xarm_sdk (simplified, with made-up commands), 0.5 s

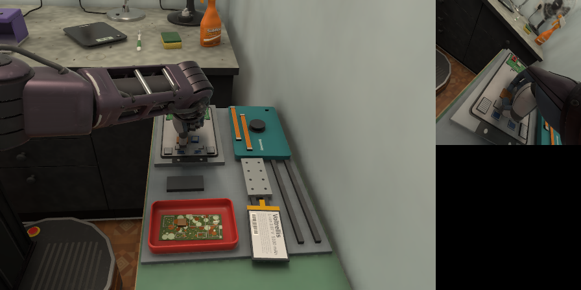R 515 -101 903, 0 -1 -100, 2 100 -1, 8, tips 14 24 91, 15 52 92, 6 37 56, -8 34 51, -18 34 45. Base. Camera 520 -646 1317, 10 78 -61, 99 -9 5
arm.set_servo_cartesian([515.4, -101.1, 902.8, -179.2, -0.1, 178.9])
arm.set_gripper_position(87)
arm.move_thumb(14.2, 23.6, 90.8)
arm.move_index(14.8, 51.9, 91.7)
arm.move_middle(5.7, 37.1, 55.9)
arm.move_ring(-8.0, 34.0, 50.6)
arm.move_little(-18.1, 33.7, 45.3)
base.move(0.0, 0.0, 0.0)

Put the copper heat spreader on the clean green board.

arm.set_servo_cartesian([520.1, -78.9, 915.4, -179.2, -0.1, 178.8])
arm.set_gripper_position(43)
arm.move_thumb(14.4, 25.1, 89.6)
arm.move_index(15.9, 47.8, 89.6)
arm.move_ring(-8.0, 34.4, 50.2)
arm.move_little(-17.9, 33.7, 45.1)
base.move(-0.2, 0.2, 0.0)
